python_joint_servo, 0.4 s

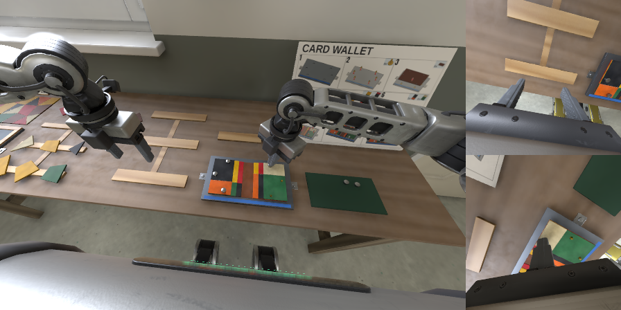R joints 72 32 -83 111 -105 93 -54, 382 -86 47, 0 0 -100, -75 -66 0, 0. L joints 109 75 -110 133 -87 87 56, 315 275 123, 0 1 -100, -3 -100 -1, 72. Torso joints 331. Base. Head 5 54. Camera 113 7 435, 59 6 -81, 10 -100 0
right.servo_j([1.261, 0.560, -1.452, 1.936, -1.834, 1.618, -0.936])
right.gripper.move(0.000)
left.servo_j([1.910, 1.301, -1.915, 2.322, -1.524, 1.510, 0.978])
left.gripper.move(0.072)
torso.move(0.331)
base.move(0.000, 0.000, 0.000)
head.move(0.095, 0.943)

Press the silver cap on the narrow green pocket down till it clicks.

right.servo_j([1.243, 0.552, -1.466, 1.927, -1.857, 1.602, -0.935])
left.servo_j([1.909, 1.300, -1.915, 2.320, -1.524, 1.509, 0.977])
head.move(0.093, 0.942)
